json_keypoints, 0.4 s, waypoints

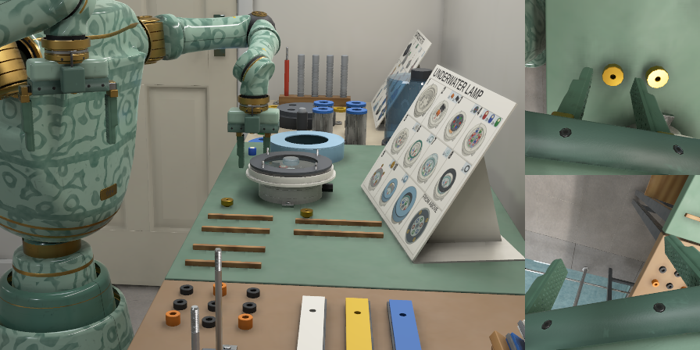R 358 -371 1037, -1 0 -100, 67 75 -1, 110. L 384 240 851, 0 0 -100, 95 32 0, 44. Base. Camera 1089 -1316 1319, -39 88 -28, 91 40 0
{"right": {"points": [359.2, -370.4, 1157.4, 314.9, -419.4, 1038.0, 401.4, -322.4, 1036.9]}, "left": {"points": [383.7, 239.5, 971.5, 413.7, 250.0, 851.5, 353.4, 229.5, 851.5]}, "base": [0.0, 0.0, 0.000]}

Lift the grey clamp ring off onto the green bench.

{"right": {"points": [359.1, -370.5, 1157.5, 314.8, -419.4, 1038.0, 401.3, -322.4, 1036.9]}, "left": {"points": [398.5, 208.9, 1049.4, 428.8, 219.2, 929.5, 368.5, 198.6, 929.4]}, "base": [-0.1, 0.0, 0.000]}
